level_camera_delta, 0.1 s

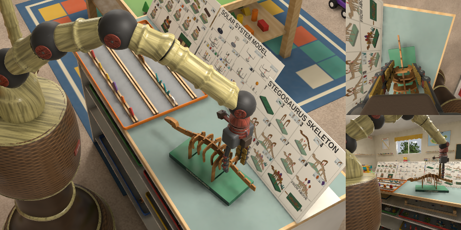R 191 1314 987, -1 100 0, -78 -1 -62, 55. Camera 1466, -1 74 67, 100 1 0

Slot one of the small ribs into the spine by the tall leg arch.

R501501501500500500490
